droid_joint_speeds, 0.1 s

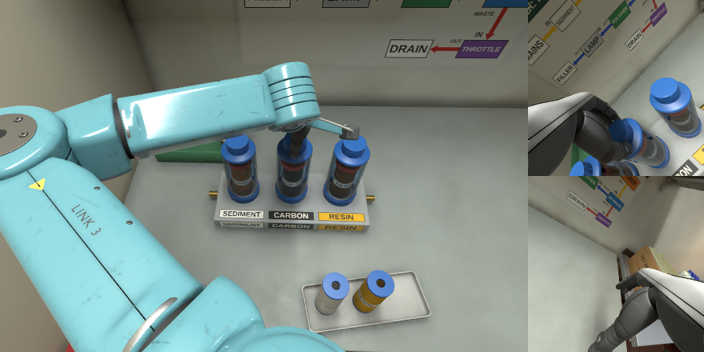R joints 95 37 -89 124 54 -89 87, 460 -105 258, 0 0 -100, 100 0 0, 96, tips 15 -12 123, 21 106 124, 4 106 125. L joints 75 87 -76 125 50 -70 71, 435 426 218, 0 1 -100, -90 -43 0, 36, tips 15 -22 124, 21 -73 125, 4 -72 125. Torso joints 349. Base. Camera 70 256 671, 48 32 -82, 53 -85 -2

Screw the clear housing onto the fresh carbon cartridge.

[0.00, 0.00, 0.00, 0.00, 0.00, 0.00, 0.00, 0.00, 0.000, 0.000, 0.000, 0.000, 0.000, 0.000, 0.000, 0.000, 0.000, -0.07, 0.19, 0.09, -0.47, 1.35, 0.96, -2.54, 0.78, -0.002, 0.029, 0.001, 0.010, -0.021, 0.000, 0.006, -0.020, 0.005, 0.000, 0.000, 0.000, 0.00]
